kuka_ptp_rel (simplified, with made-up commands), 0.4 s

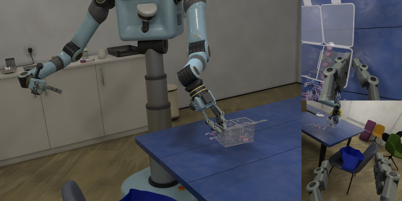R joints 11 36 61 -60 83 -123, 476 -337 196, 37 92 -13, 88 -31 35, 84. L joints 31 10 59 -23 -74 42, 585 459 87, 22 53 -82, 70 -67 -25, 2. Torso joints 532. Camera 1722 669 548, -89 -37 -28, -36 93 -9

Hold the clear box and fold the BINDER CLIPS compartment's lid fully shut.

R: PTP_REL {A1 1.82, A2 -3.23, A3 4.14, A4 -7.08, A5 -1.94, A6 8.37}
R: GRIP(23.0)
L: PTP_REL {A1 -9.30, A2 -1.65, A3 17.35, A4 5.97, A5 1.10, A6 -19.11}
L: GRIP(0.0)
